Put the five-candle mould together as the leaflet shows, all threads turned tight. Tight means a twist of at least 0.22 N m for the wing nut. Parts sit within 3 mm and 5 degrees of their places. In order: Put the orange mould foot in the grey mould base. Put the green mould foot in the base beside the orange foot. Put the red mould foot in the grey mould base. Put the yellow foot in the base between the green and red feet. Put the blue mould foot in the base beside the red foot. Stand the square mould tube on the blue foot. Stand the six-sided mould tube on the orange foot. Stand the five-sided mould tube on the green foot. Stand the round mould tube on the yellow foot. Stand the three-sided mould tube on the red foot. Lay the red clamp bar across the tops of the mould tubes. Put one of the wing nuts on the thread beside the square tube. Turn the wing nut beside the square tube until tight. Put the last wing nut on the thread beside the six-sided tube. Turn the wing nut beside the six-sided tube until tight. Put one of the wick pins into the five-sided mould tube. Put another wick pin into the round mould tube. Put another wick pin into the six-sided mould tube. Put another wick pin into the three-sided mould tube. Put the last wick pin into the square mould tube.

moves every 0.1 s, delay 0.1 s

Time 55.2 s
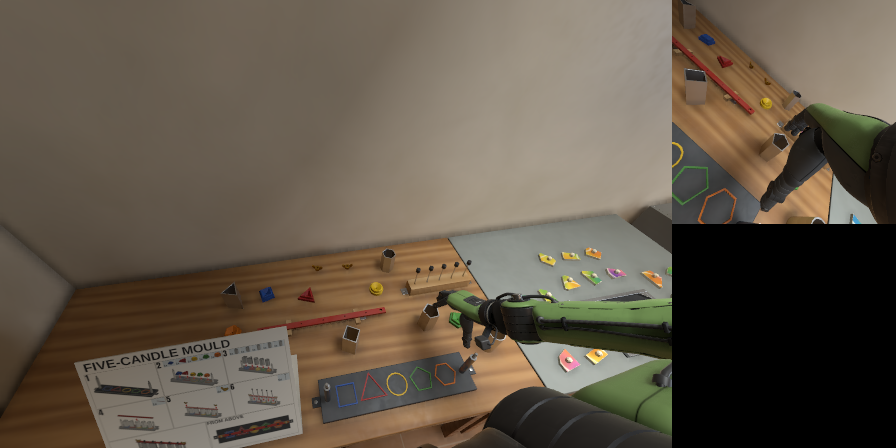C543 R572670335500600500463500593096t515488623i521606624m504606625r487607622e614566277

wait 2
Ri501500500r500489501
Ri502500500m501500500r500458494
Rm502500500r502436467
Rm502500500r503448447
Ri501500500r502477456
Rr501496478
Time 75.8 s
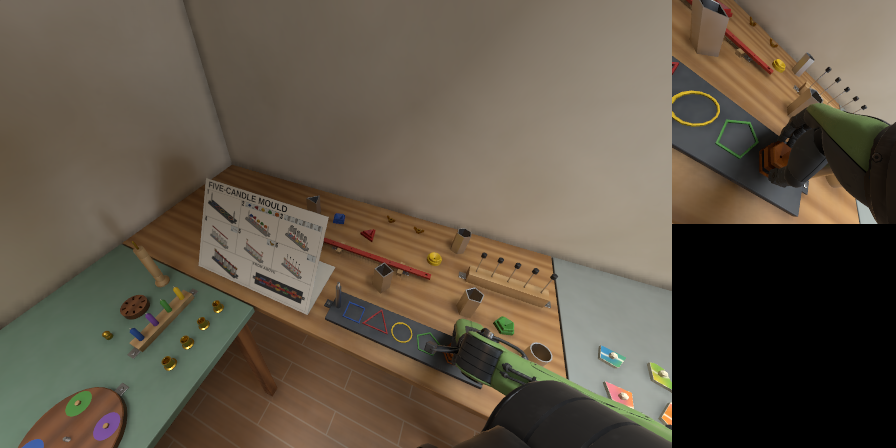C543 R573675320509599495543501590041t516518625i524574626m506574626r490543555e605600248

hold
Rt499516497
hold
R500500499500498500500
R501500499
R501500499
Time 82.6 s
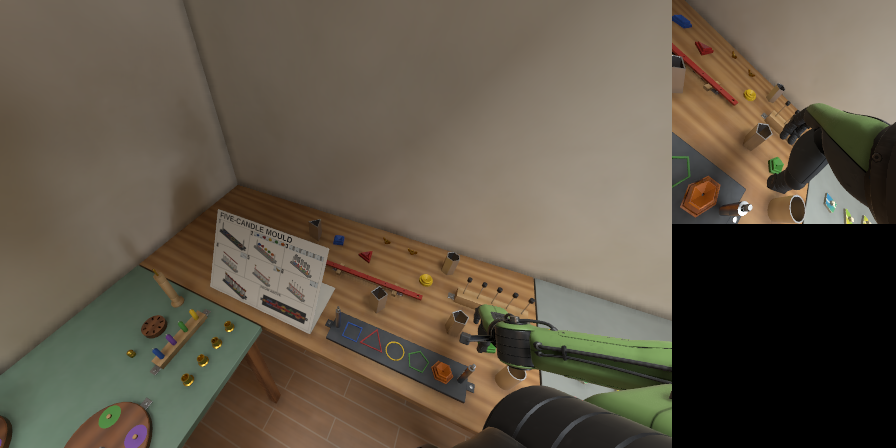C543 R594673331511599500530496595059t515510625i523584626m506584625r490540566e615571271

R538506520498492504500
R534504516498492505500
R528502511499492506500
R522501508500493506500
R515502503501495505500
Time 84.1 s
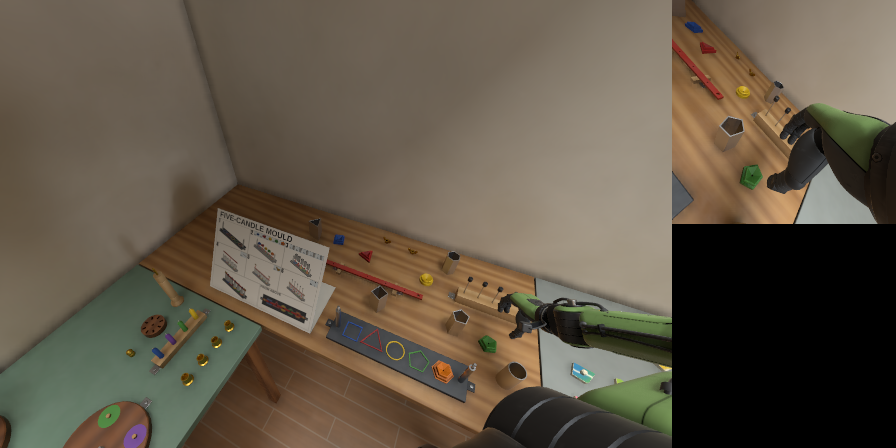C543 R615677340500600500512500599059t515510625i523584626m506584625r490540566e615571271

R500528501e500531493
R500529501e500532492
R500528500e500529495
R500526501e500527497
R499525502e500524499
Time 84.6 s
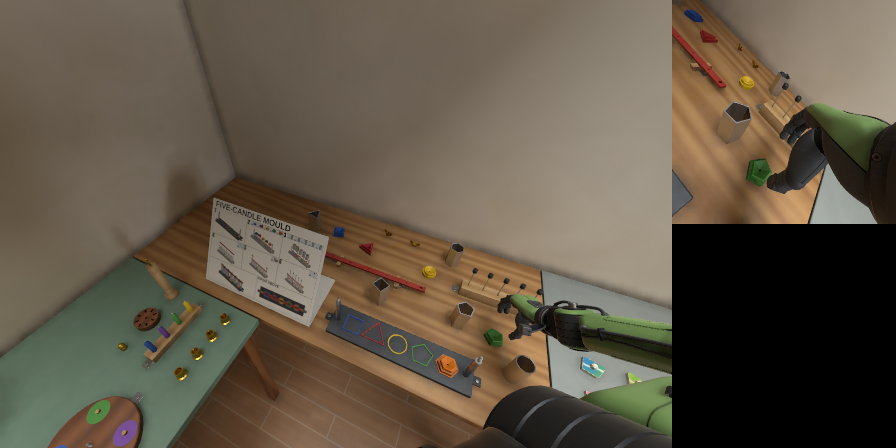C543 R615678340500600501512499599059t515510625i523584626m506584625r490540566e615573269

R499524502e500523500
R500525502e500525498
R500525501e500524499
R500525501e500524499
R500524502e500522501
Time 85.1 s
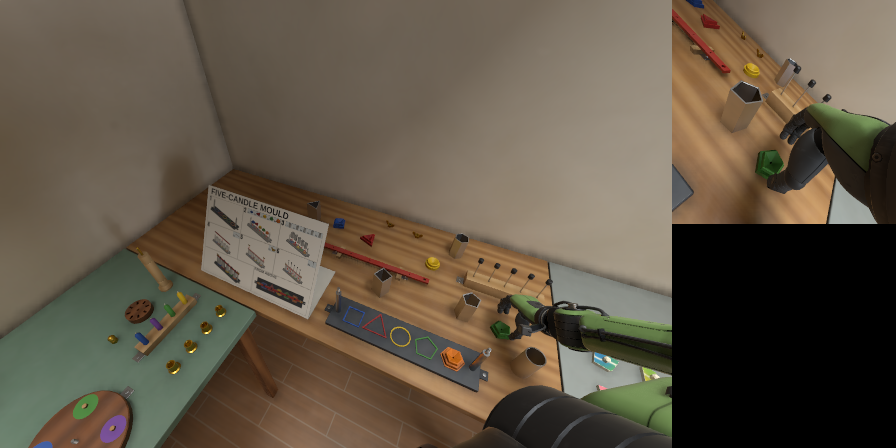C543 R615678340500600501512499599059t515510625i523584626m506584625r490540566e615574269

R500520502e500517506
R500513502e500510507
R499506501
hold
hold
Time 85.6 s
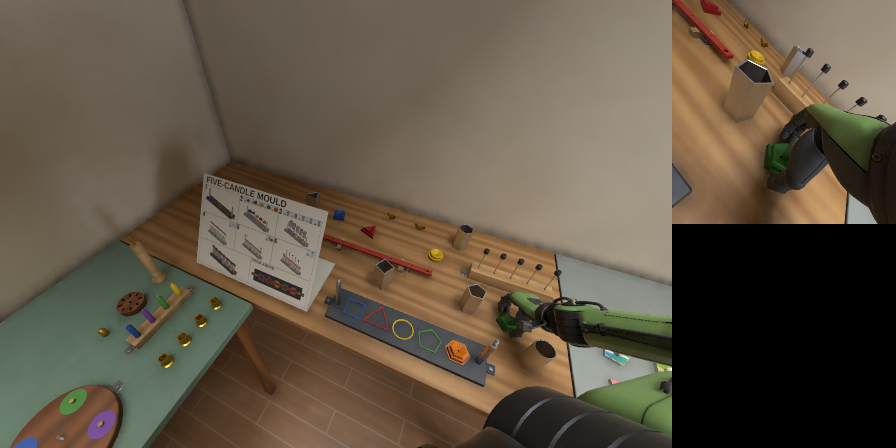C543 R615677340499600500513500599059t515510625i523584626m506584625r490540566e615570272

hold
hold
Rt500504500i500497500m500496500
Rt500505500i500496500m500495500
Ri500496500m500495500
Rt500504500i500495500m500495500
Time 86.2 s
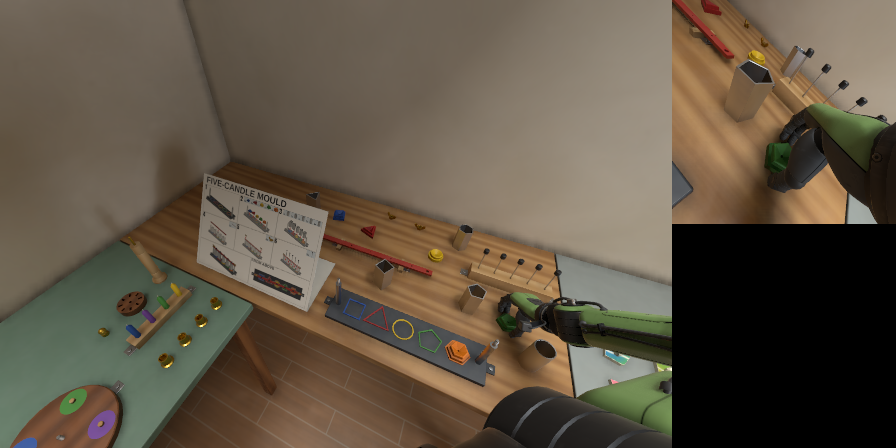C543 R615677340500600500512500599053t515513625i523581626m506580625r490540566e615570272

Rt500504500i500495500m500495500
Rt500504500i500495500m500495500
Rt500504500i500495500m501495500
Rt500499500i500494500m501499500
Rt500500499i500499500m500499500
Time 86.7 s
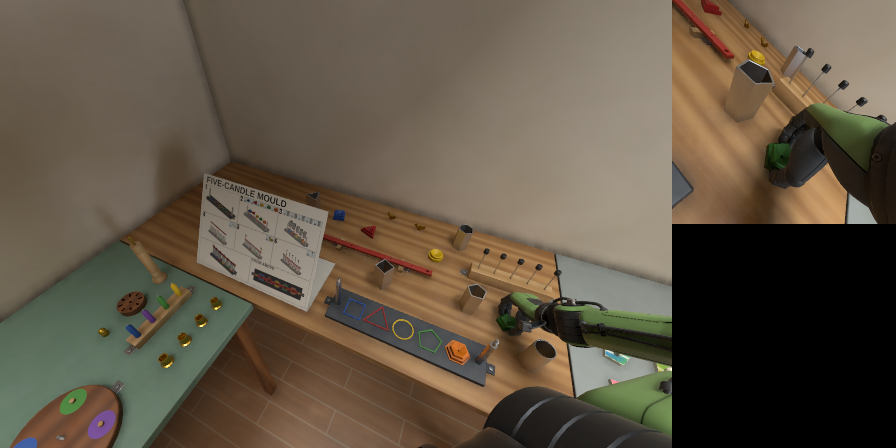C543 R615677340500600500513500599043t515516625i523574626m506574626r490540566e615570272

Rt500507499i500498499m500497499r500500499
Rt501514498i500497499m500494498r500500497
Rt501517498i499494499m500493498
Rt501515498i499493499r500500497
Ri499492499m500492498r500500497
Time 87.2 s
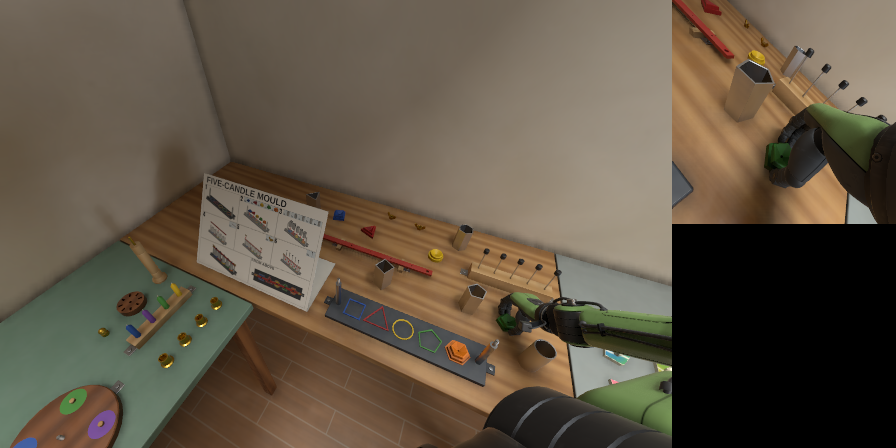C543 R615677340500600500512500599041t515518624i524574625m506574625r490540563e615570272

hold
Rr500500497
hold
R500499500t501515497r500501497
R500495500e500496499
R500488500e500490498
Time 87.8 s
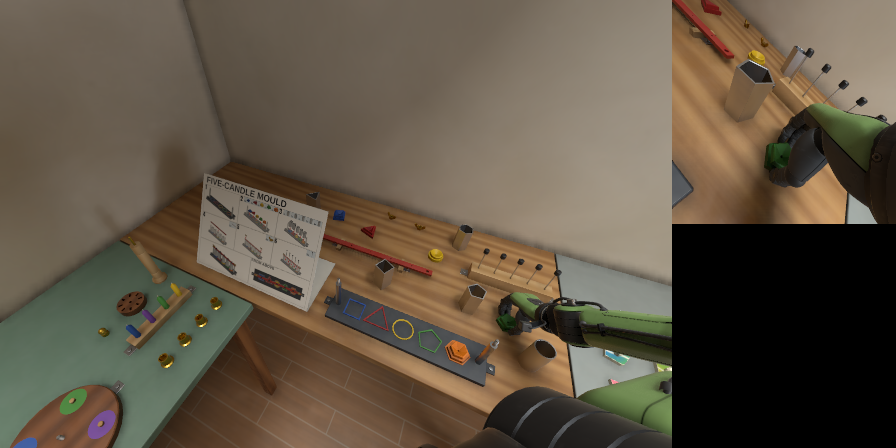C543 R615677340499600500513500599040t515518624i524573626m506574625r490541558e615570272

R500480499r500501498e500481500
R499474499e500474503
R499470499e499468508
R500471499r500502499e499471506
R500474498e500475502
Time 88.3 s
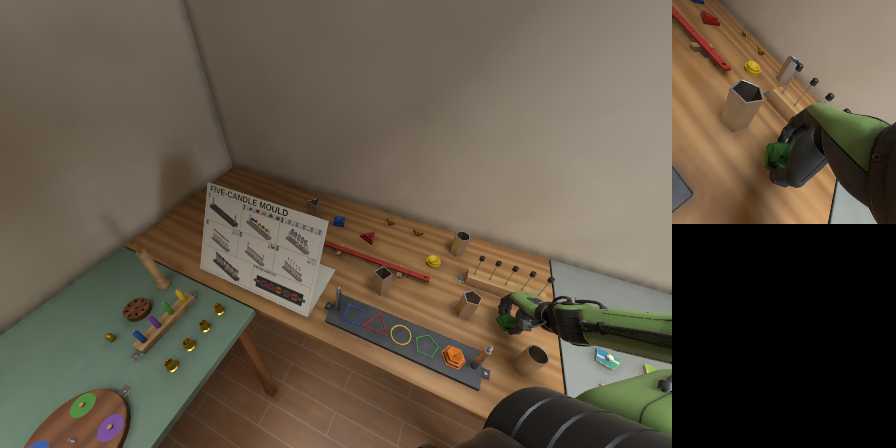C543 R615676340500600499513502599040t515518624i524574626m506574625r490542556e615569273

R500474498e500477500
R499473498e500476501
R500475498e500477500
R500479498e501483493
R500486498e501491492
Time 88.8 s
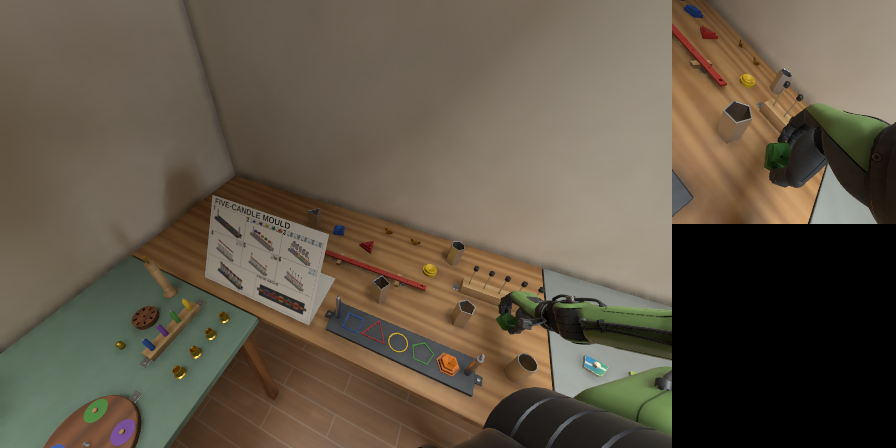C543 R615676340500600499513501599040t515518624i524574626m506574625r490544555e615568272

Re500498495
R500500500
hold
hold
hold
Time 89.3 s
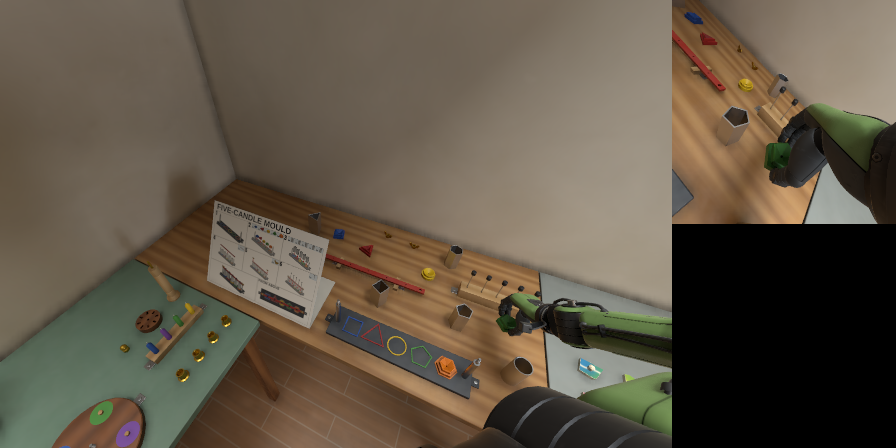C543 R615677340499600500512500599040t515518624i524574626m506574625r490544555e615571271

R491497501499502499500
R481495501499504497500
R468495498500507495500
R459494492502509495500
R452492487504510497500
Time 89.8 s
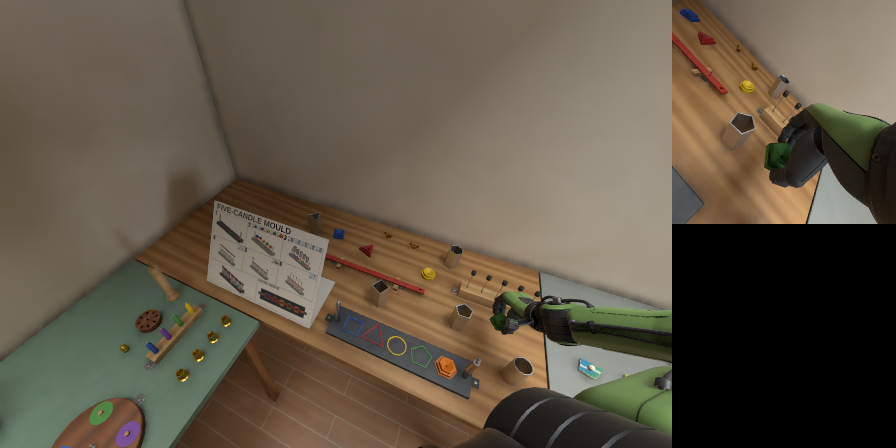C543 R606675339504600500520500598040t515518624i524574626m506574625r490544555e615568274

R449490485505509499500
R448490484505508501500
R447490486504507502500
R447490487502507502500
R447491488500506502500
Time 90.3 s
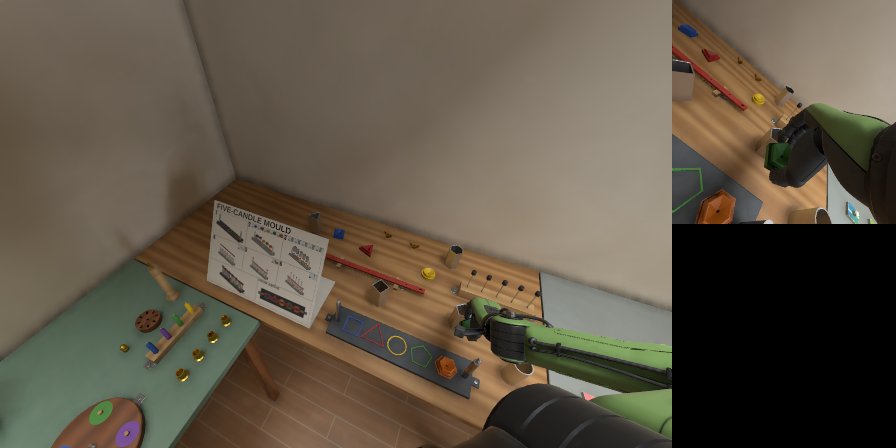C543 R577670332505600506536492593040t515518624i524574626m506574625r490544555e612588259

R451493489498506503500
R458496490497505504500
R470501492496503504500
R482507495497502503500
R492507497498501502500
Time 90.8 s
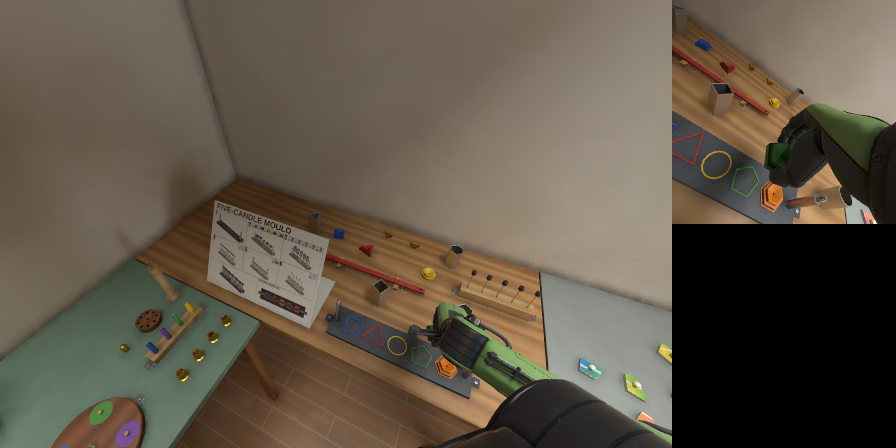C543 R559668327500600502542498591040t515518624i524574626m506574625r490544555e597611249

hold
hold
hold
R499502500
R499507500e499507500
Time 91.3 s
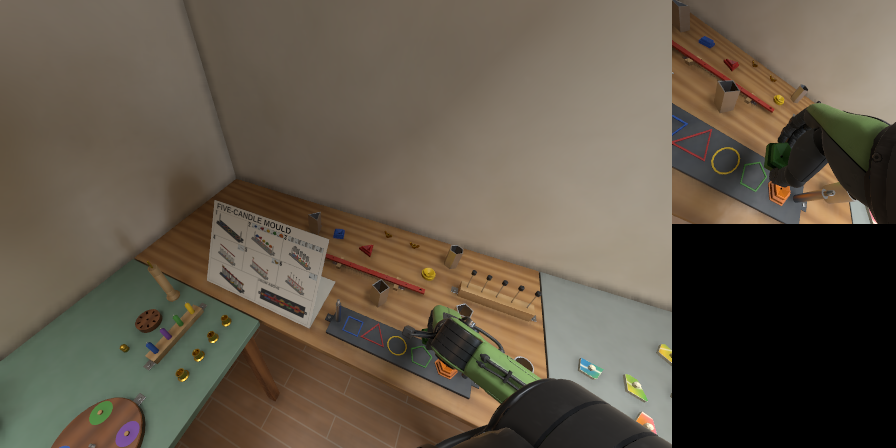C543 R557670327499600501543500590040t515518624i524574626m506574625r490544555e596612248

R500514500e500515500
R500522500e500521500
R500527500e498525499
R499529500e497526498
R499526499e498525499
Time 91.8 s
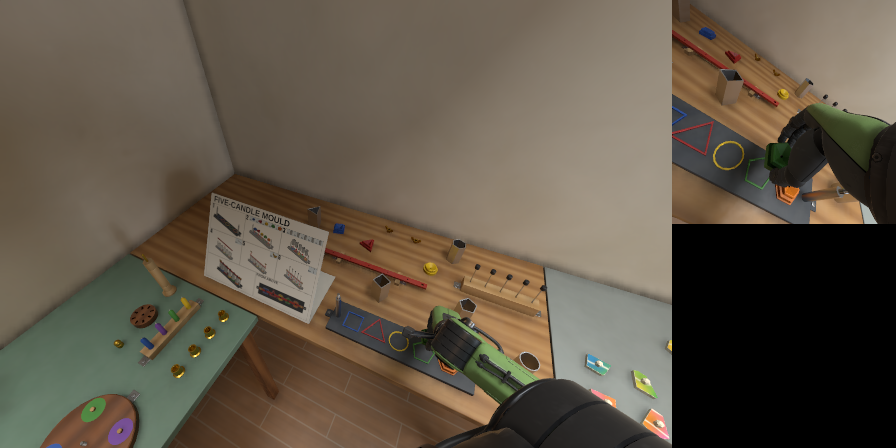C543 R557671327498600500543501590040t515518624i524574626m506574625r490544555e596612247

R499523499e500523500
R500523500e500523500
R500524500e499524500
R499523500e500524500
R499519499e502522501
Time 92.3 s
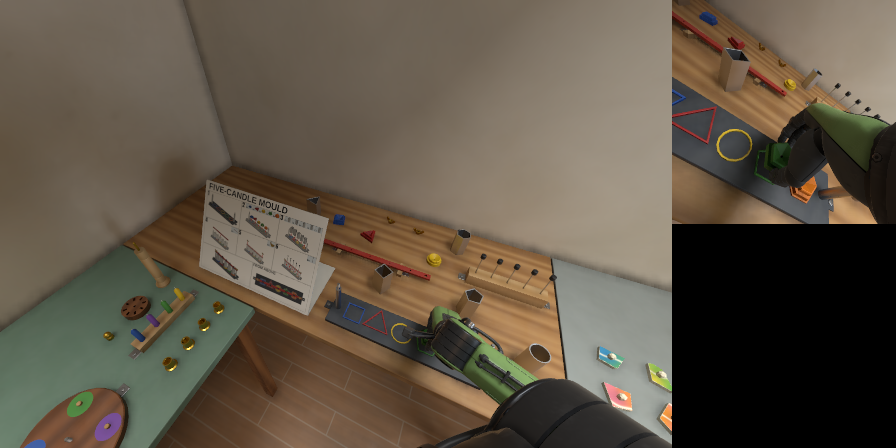C543 R557671327498600500543500590040t515518624i524574626m506574625r490544555e596613247

R499511500e502514501
hold
R500500500
hold
hold
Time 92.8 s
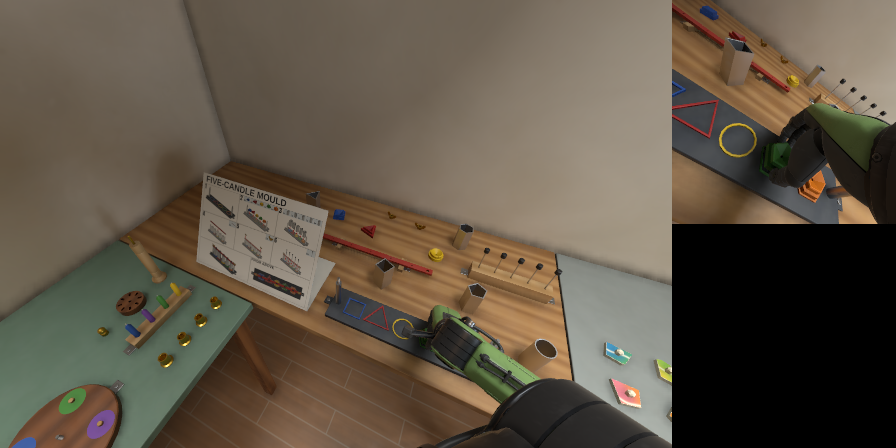C543 R557670327499600501543500590040t515518624i524574626m506574625r490544555e596612248

R500500500
hold
hold
R500500500
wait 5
R500501500
R500505500e500506500
R500509500e500510501
R500508500e501510501
hold
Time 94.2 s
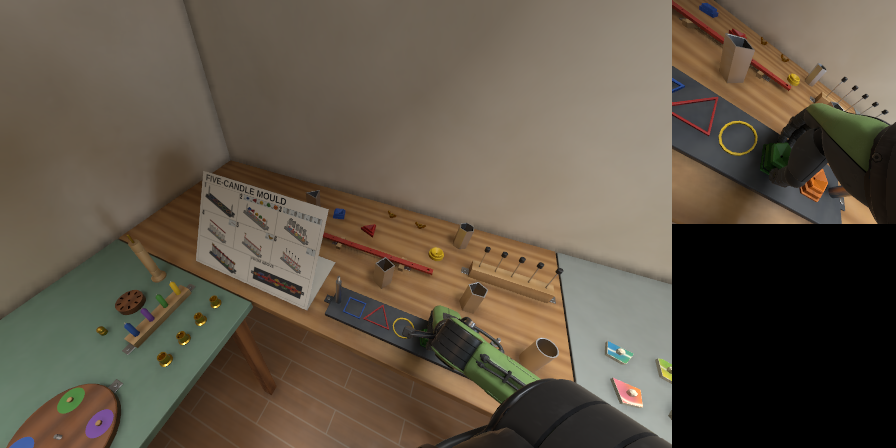C543 R557669327499600501543500590040t515518624i524573626m506573625r490544555e596612248

hold
hold
Rt500508499i499496499m500496499
Rt500501500i500499500m500499500
Rt500499500i500501500m500501500
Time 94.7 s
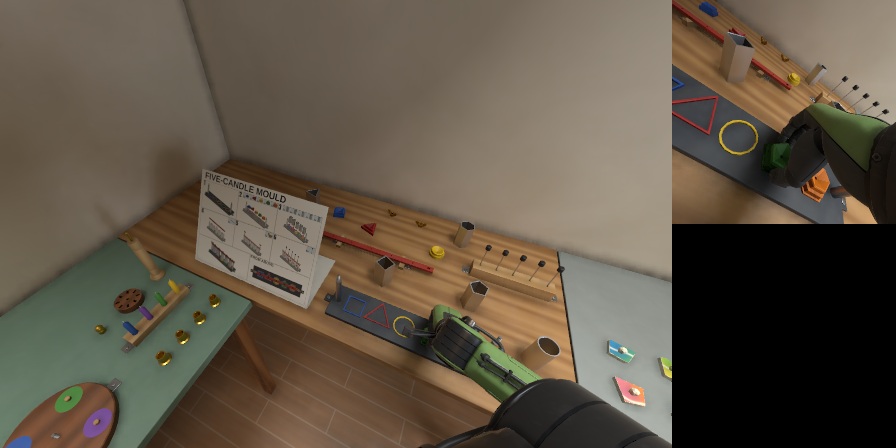C543 R557669327499600501543499590041t515517624i524573625m506573625r490544555e597612248

Rt500498500i500503500m500503500
Rt500497500i500504500m500505500
Rt500495500i500507500m500507501r500499502
Rt500497500m500508501r500499505
Rm500508501r500499505
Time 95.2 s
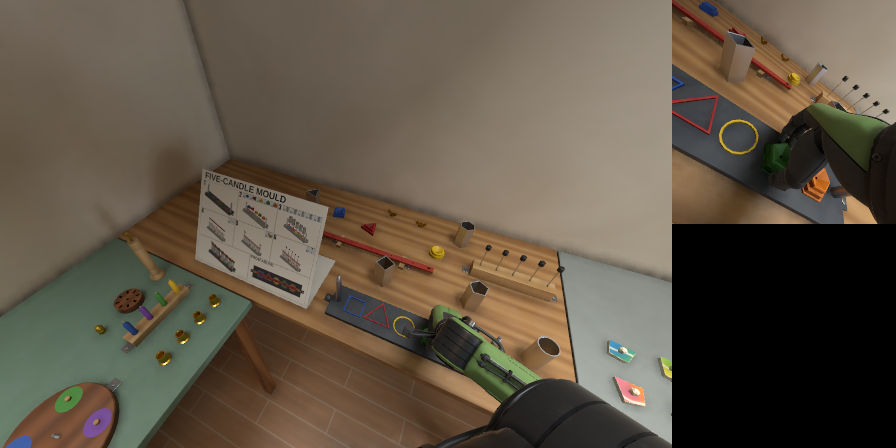C543 R557669327499600501543500590053t515512625i524580626m506579625r490543558e597612248

Ri500501500m500504500r500499505
Rm500499500r500499505
Rm500498500r500499504
Rt500501500r500498503
Rr500499502
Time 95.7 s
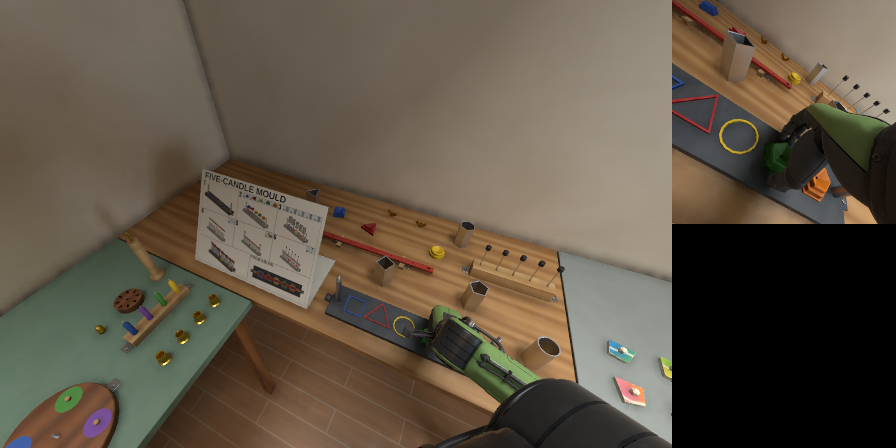C543 R557669327499600501543500590054t515512625i524581626m506581625r490540566e596612248

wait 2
R500498500
R500492500e500492500
R500483500e499483500
R500477500e499477500
R500476500e500477500
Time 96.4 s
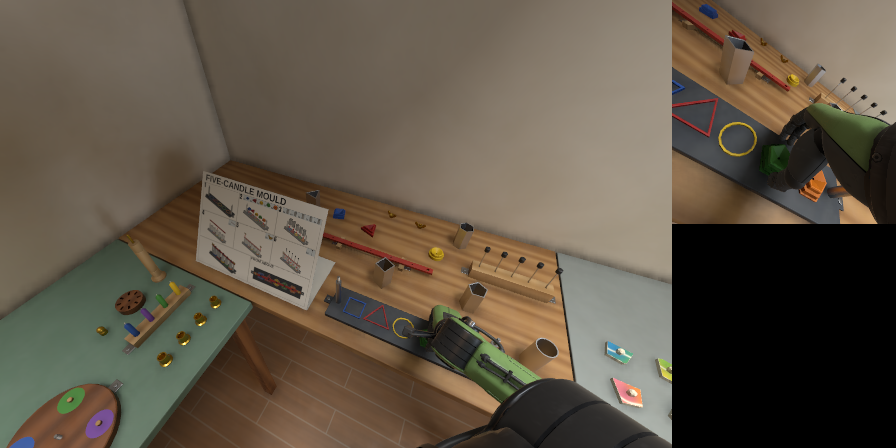C543 R557669327499600501543500590054t515512625i524581626m506581625r490540566e596611248

R500480500e500480500
R500488500e500487500
hold
R500500500
hold
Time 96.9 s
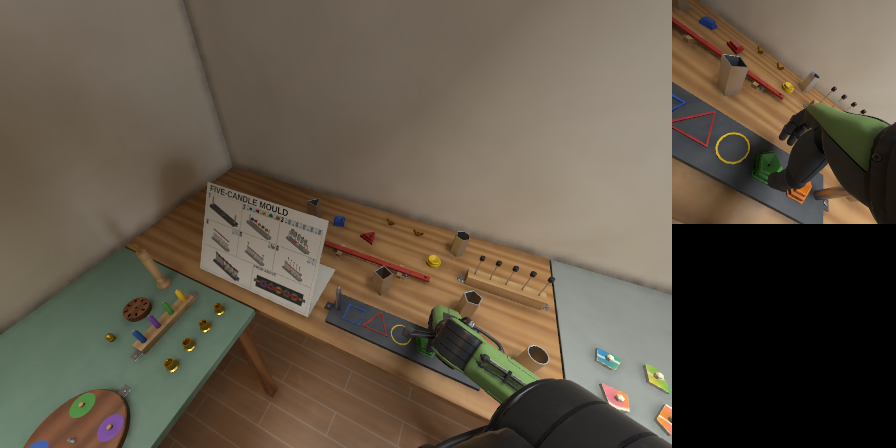C543 R557670327499600501543500590054t515512625i524581626m506581625r490540566e596612248

hold
R500486501501500498500t500498500i500502500m500502500
R501472504503501497500
R505460511505503495500m500502500
R509456518506505493500
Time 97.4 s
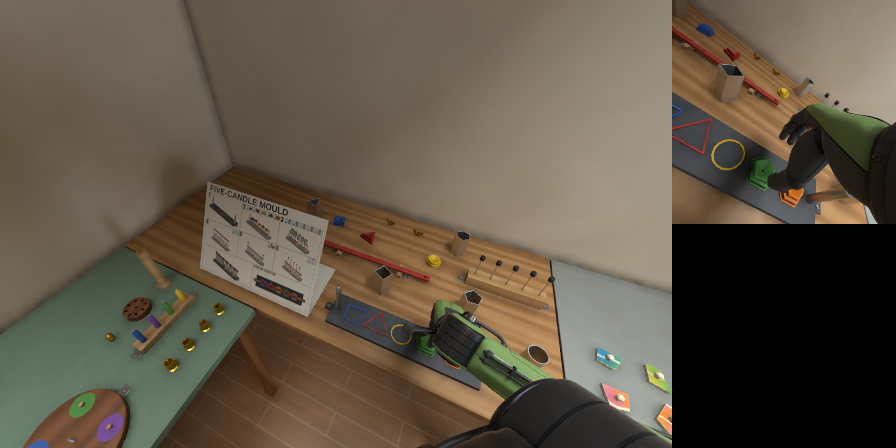C543 R558660329503600505545494589057t515511625i524583626m506583625r490540566e600608253

R513456525507507491500t500499500
R517461531506509490500
R521466535505510490500
R525469538504511491500
R528473540503511492500
